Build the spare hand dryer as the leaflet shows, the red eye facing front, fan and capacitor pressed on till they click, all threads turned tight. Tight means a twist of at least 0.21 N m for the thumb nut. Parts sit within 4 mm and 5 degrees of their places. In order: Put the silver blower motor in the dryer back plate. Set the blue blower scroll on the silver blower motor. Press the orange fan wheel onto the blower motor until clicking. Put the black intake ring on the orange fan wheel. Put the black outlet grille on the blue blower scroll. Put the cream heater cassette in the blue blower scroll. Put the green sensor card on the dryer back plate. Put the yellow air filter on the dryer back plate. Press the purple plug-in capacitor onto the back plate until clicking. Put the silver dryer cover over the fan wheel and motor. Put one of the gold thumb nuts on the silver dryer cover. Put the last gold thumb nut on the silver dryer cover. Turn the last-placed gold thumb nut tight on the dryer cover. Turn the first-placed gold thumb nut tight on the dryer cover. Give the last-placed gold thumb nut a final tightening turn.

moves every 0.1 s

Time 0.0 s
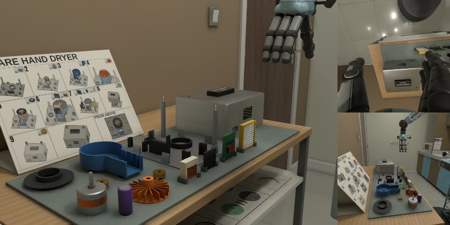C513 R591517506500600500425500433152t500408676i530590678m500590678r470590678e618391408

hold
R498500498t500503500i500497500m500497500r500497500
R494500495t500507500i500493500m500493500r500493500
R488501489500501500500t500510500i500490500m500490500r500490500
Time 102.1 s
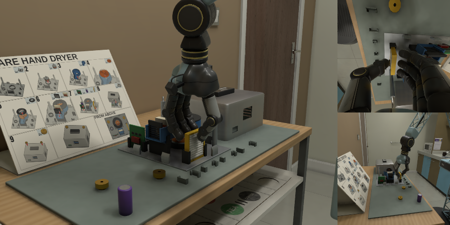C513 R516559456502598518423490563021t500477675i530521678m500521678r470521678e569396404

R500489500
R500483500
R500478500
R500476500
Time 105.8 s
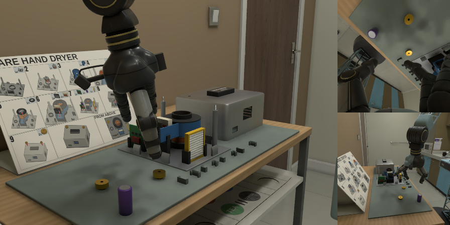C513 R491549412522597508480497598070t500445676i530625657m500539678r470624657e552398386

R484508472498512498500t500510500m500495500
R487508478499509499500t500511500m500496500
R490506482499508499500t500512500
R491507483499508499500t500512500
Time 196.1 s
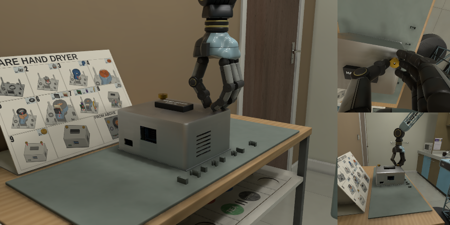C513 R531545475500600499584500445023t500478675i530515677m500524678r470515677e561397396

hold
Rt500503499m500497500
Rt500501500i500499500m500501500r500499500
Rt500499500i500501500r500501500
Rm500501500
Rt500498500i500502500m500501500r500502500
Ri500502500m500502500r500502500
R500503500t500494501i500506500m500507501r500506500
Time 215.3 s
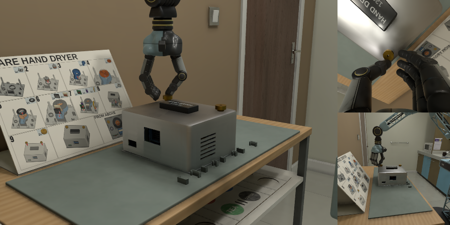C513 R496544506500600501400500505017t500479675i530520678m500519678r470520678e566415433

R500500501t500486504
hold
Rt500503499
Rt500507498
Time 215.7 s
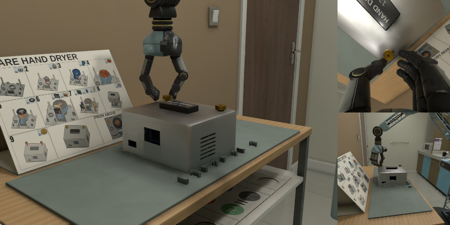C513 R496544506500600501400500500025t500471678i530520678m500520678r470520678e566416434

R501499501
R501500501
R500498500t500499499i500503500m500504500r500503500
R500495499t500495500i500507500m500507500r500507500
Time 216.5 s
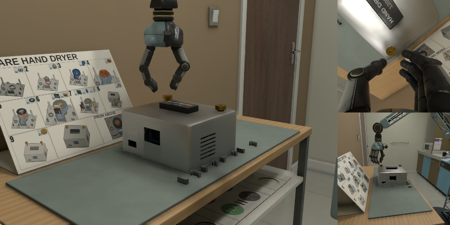C513 R497537507499600501401499489036t500470676i530528678m500528678r470528678e569413432

R502496497500471499500
R502500497500469499500
R502500497500469500500
R502499497500469500500
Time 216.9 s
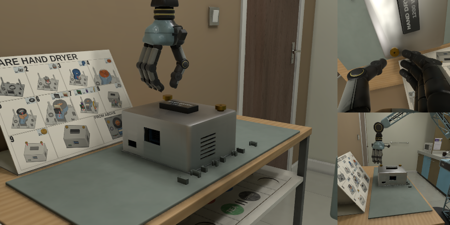C513 R498536505499600501416500446036t500469676i530529678m500528678r470528678e573413434

R502499497500468499500
R502501497500468499500
R503501497499469500500
R503500497499469500500
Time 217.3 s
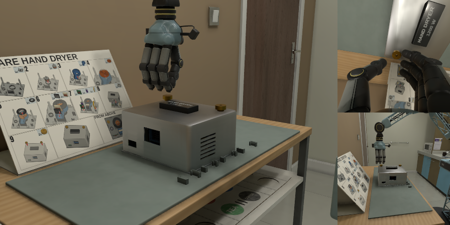C513 R499536504499600500450500413036t500469676i530529678m500528678r470528678e578414437

R503500497500469500500
R501500496500469500500
R502500497500469499500
R503500498500468499500
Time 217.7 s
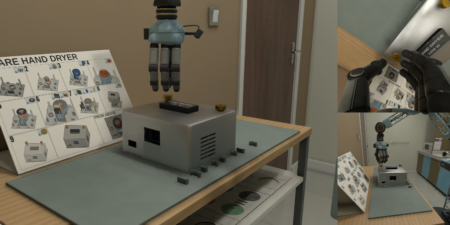C513 R500536503500600500495500400036t500469676i530529678m500528678r470528678e582414440

R502500497499469500500
R502499497499470500500
R502500497500474500500
R501500498500482500500
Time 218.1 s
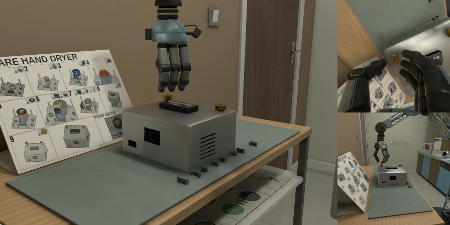C513 R500536501500600500536500407036t500469676i530529678m500528678r470528678e586416443

R501500498500489500500
R501500500500495500500
R500501500500498500500
hold
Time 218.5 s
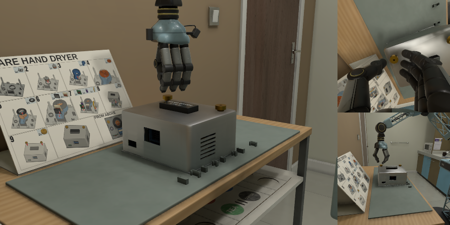C513 R500536501500600500543500410036t500469676i530529678m500528678r470528678e587416443

R500500499
hold
hold
hold
R499504500
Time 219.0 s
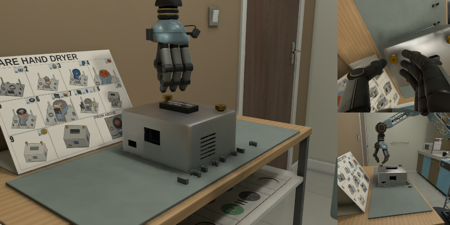C513 R500536501500600500543500410036t500469676i530529678m500528678r470528678e587416443

R499508499
R499513498
R499515498
R499513499
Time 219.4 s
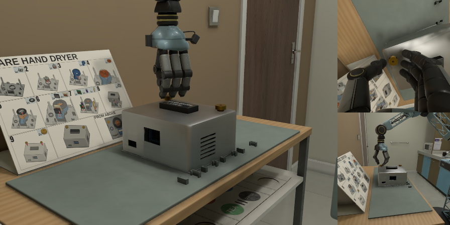C513 R500541500500600500543500410036t500469676i530529678m500528678r470528678e586418445

R500509500
R500505500
R500503500
hold
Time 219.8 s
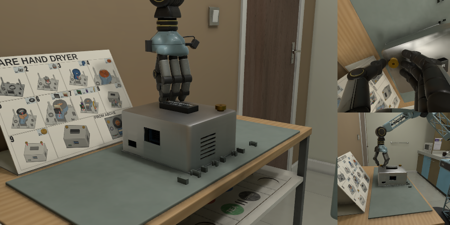C513 R500544500500600500543500410036t500469676i530529678m500528678r470528678e586419446

hold
hold
Rt500504500i500496500m500496500r500496500
R500500500500502500500t500506500i500494500m500495500r500495500
R500500500500505500500m500495500r500495500
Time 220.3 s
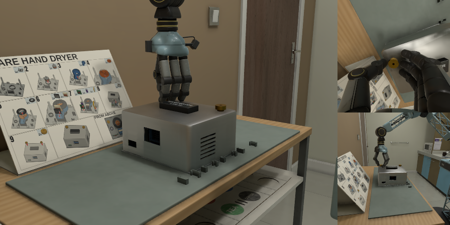C513 R500544500500600500542500409031t500472676i530526678m500526678r470526678e585419446

R500499500500511500500t500506500i500495500m500495500r500495500
R500499500500525500500t500503499i500498500m500498500r500498500
R500500500500539500500t500509497i500496499m500496499r500496499
R500500500500546500500t500515494i500493497m500492497r500494498
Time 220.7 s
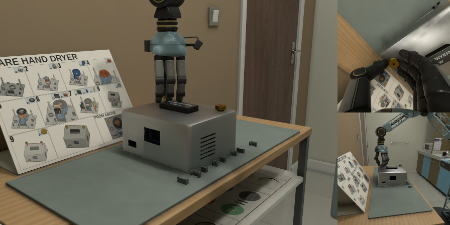C513 R500544501500600500516500401025t500475676i530522678m500523678r470522678e582417443

R500499500500548500500t500517493i500492497m500491497r500492497
R500499499500548500500t500517494i500493498m500489497r500493498
R500499498500548500500m500488496
R499499498500547500500t500514495
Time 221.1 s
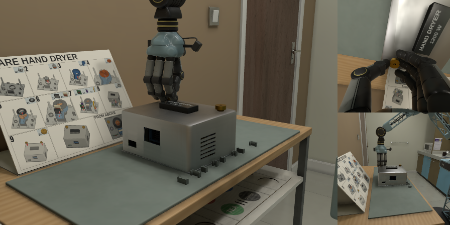C513 R500545501500600500448499415022t500479675i530513675m500524678r470514675e576414437

R499499498500547500500t500511496i500501500m500490497r500501500
R498499498500548500500t500507498i500503501m500492498r500503501
R498499499500548500500t500505498i500504501m500493498r500504501
R498499499500547500500t500503499i500504502m500494499r500504502
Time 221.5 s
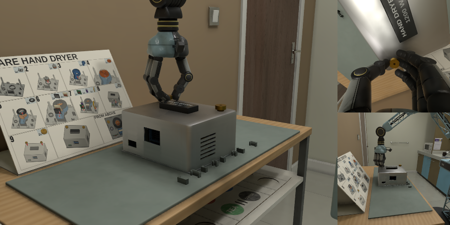C513 R500545501500600499402500478023t500478676i530515676m500524678r470515676e570413432

R498499499500547500500
R499499499500547500500t500506498m500493498
R499499500500548500500t500507498
R499499500500548500500t500506498m500494498r500501500
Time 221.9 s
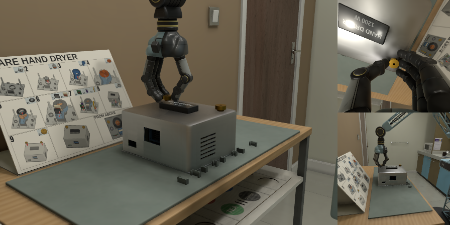C513 R500545500500600500412500547023t500476676i530517677m500523678r470518677e563412427

R499499500500547500500t500505498i500501500m500495498
R499499500500547500500r500501500
R499499500500548500500
R499499500500548500500t500507498i500499500m500494498
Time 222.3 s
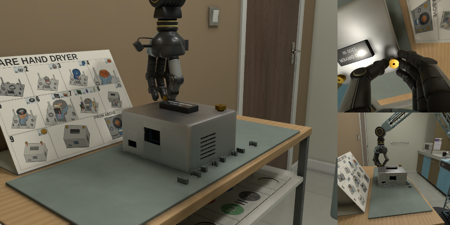C513 R500545500500600500464500593024t500476676i530518677m500523678r470519677e557412422

R500499500500547500500t500509497i500498499m500493498r500498499
R500500500500547500500t500510497
R500500500500548499500t500510497i500498499m500492498r500498499
R500499500500548499500t500509497r500499500
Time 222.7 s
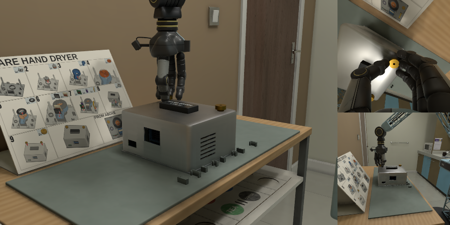C513 R500545500500600500525500597023t500477676i530516677m500523678r470517677e550413417

R500499501500547500500t500508497
R500499501500547500500t500505498i500501500m500493498r500501500
R500500500500548500500t500504499i500502501m500494498r500502501
R500500500500548500500
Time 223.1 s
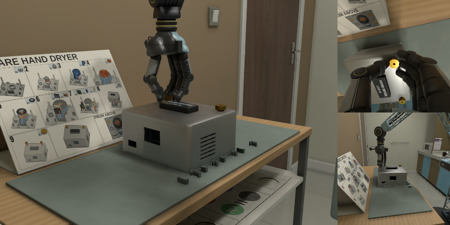C513 R500545500500600499587500550023t500477676i530516677m500523679r470517677e543415412

R501499500500547500500m500493498
R500500500500547500500m500494498
R500500500500548500500
R500500499500548500500t500504499i500501500m500495498
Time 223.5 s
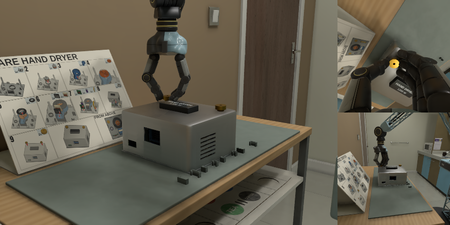C513 R500545501500600499598500481024t500477676i530517677m500523678r470518677e536417408

R500500499500537500500t500502499r500501500
R500499499500518500500i500502500m500496499
Ri500501500m500495499
Rt500505498i500499500m500494498r500499500
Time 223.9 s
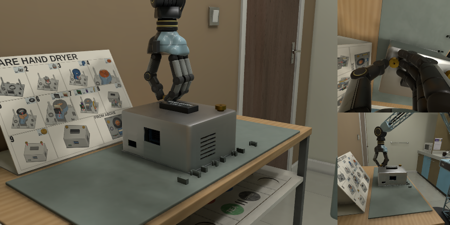C513 R500545501500600500586500449024t500476676i530519677m500523678r470519678e533419405

R500500500t500509497i500497499m500492497r500498499
R500500500500497500500t500504499i500499500m500496499r500499500
R500499500500494500500t500499500i500501500m500500501r500501500
R501498500500483500500i500502500m500501500
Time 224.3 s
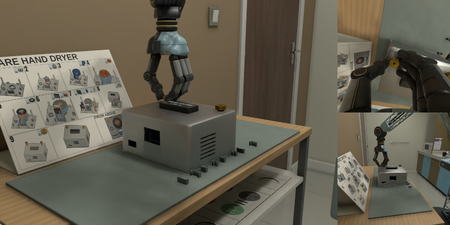C513 R500545501500600499588500453024t500476676i530517677m500524679r470518677e534419406

R501498500500467500500t500498500i500503500r500502500
R500497500500456500500t500498500i500503500m500501499r500502500
R500497500500453500500t500498500m500502500r500503500
R500497499500452500500t500494500i500506500m500505500r500506500
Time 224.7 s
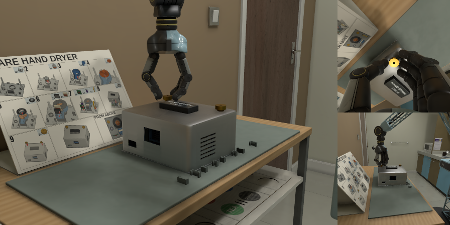C513 R500544500500600499598500518029t500474676i530521677m500526678r470521677e540416409

R500498500500452500500i500507501m500506500r500507501
R500499500500453500500i500507501m500504500r500506501
R500500500500453500500m500500499
R501500500500453500500m500498500r500502500
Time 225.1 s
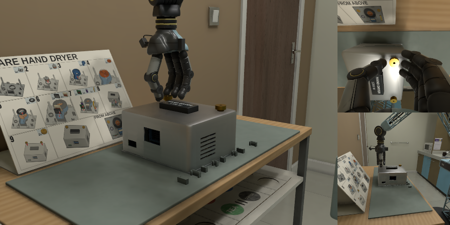C513 R500543500501600500563500578038t500469676i530528678m500530678r470528678e546413414

R501499500500452500500
R500500500500452500500
R500500500500453500500
R500500500500453500500
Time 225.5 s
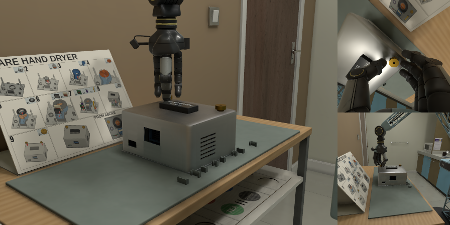C513 R500543500501600500497500600037t500469676i530528678m500529678r470529678e553412418

R501500500500453500500
R501500500499453500500
R500500500499452500500
R500500500500452500500
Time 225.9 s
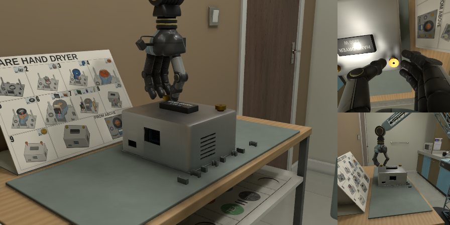C513 R500543500500600500432500573037t500469676i530528678m500529678r470529678e559411423

R500500500500453500500
R500500500500453500500
R501500501500453500500
R501500500500453500500
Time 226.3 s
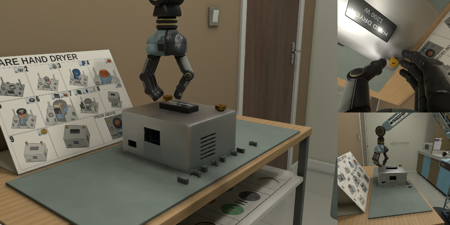C513 R500543501500600500401500511037t500469676i530528678m500529678r470529678e566411428

R500500500500452500500
R500501500500452500500
R501501500500453500500
R501500500500453500500
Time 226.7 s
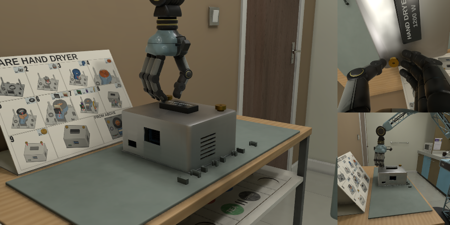C513 R500543500500600500417500444037t500469676i530528678m500528678r470529678e572412433

R500500500500453500500
R500501500500453500500
R500501500500452500500
R500502500500452500500
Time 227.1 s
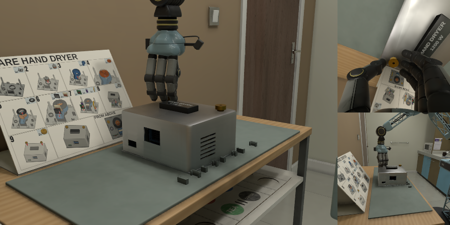C513 R500544500499600500475500403037t500469676i530528678m500528678r470529678e579415439

R500503500500453500500
R500503500500453500500
R500503500500461500500
R500502500500473500500
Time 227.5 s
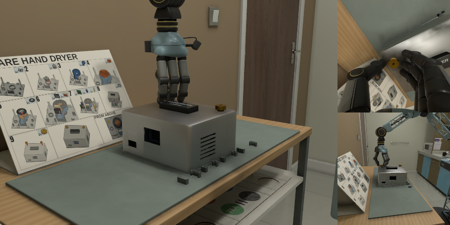C513 R500545500500600500536500407037t500469676i530529678m500528678r470529678e584418445

R500501500500486500500
R501501500500495500500m500501500
hold
R500501500
Rt500502500m500499500r500499500
R500501500500501500500t500505500i500496500m500496500r500496500
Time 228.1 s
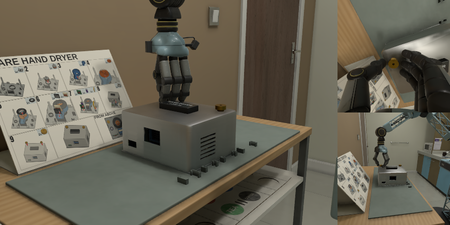C513 R500545500500600499543500410036t500469676i530528678m500528678r470528678e585419446

R500501500500502500500t500506500i500495500m500495500r500495500
R500501500500504500500t500506500m500495500r500495500
R500501501500508500500t500502500i500495500m500495500r500495500
R500501500500521500500t500503499i500500501m500499500r500499500
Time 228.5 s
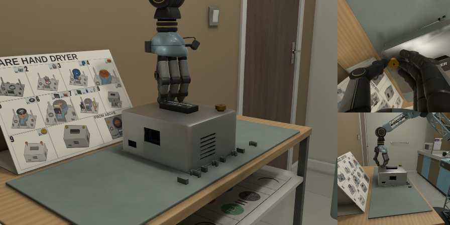C513 R500545501500600499535499406028t500472677i530523678m500523678r470522678e585419445

R500501500500537500500t500510497i500497499m500497499r500497499
R501501499500546500500t500519494i500495498m500493498r500494498
R503501499500549500500t500524491i500493497m500490497r500492497
R508501498499550499500
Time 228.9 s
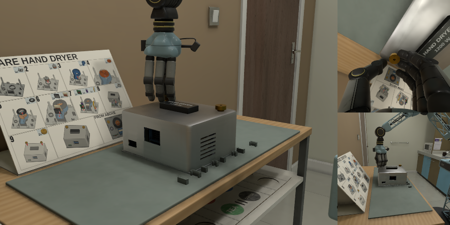C513 R497545502498600501473500404024t500471677i530518676m500518676r470516676e579416441

R512501496498551498500
R511500495498552498500t500523492i500494499m500497499r500498500
R508500493498552499500
R506500491498552499500t500520493m500498500r500498500
